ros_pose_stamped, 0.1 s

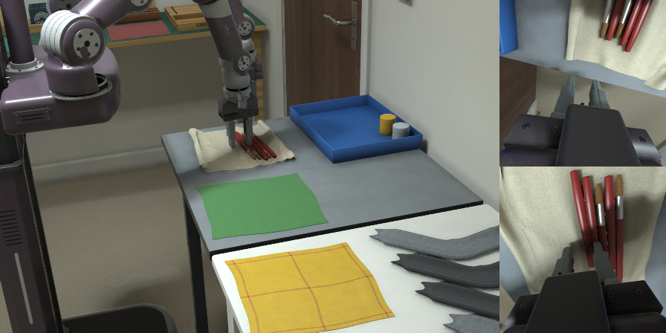R 446 12 24, 1 2 -100, 100 9 1, 35. L 508 179 63, 1 -2 -100, -100 -10 -1, 26. Base. Camera 70 -1647 766, 21 88 -43, 97 -25 -5
right_pose: {position: {x: 0.4457, y: 0.0125, z: 0.0243}, orientation: {x: -0.674, y: -0.739, z: -0.011, w: 0.004}}
right_gripper: {position: 0.0346}
left_pose: {position: {x: 0.5076, y: 0.1792, z: 0.0631}, orientation: {x: 0.740, y: -0.672, z: 0.009, w: 0.005}}
left_gripper: {position: 0.0264}
base: {forward: 0.0000, left: 0.0000, turn_left: 0.000}

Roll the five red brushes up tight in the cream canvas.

right_pose: {position: {x: 0.4416, y: 0.0124, z: 0.0235}, orientation: {x: -0.673, y: -0.739, z: -0.010, w: 0.007}}
right_gripper: {position: 0.0342}
left_pose: {position: {x: 0.5077, y: 0.1793, z: 0.0631}, orientation: {x: 0.740, y: -0.672, z: 0.009, w: 0.004}}
base: {forward: -0.0001, left: 0.0000, turn_left: 0.000}
